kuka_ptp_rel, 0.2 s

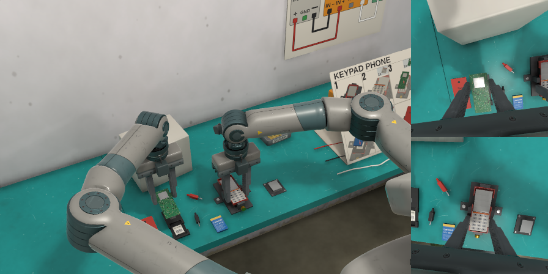R joints 95 -3 -97 71 -83 84 -111, 629 129 36, 0 1 -100, 7 -100 -1, 49. L joints 107 45 -110 87 102 -83 44, 667 337 77, 0 0 -100, 8 -100 0, 48. Torso joints 569. Camera -277 481 1097, 73 -22 -65, -33 -94 -6

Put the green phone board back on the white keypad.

R: PTP_REL {A1 0.02, A2 0.08, A3 0.09, A4 0.12, A5 0.12, A6 0.08, A7 0.00}
R: GRIP(54.5)
L: GRIP(44.2)
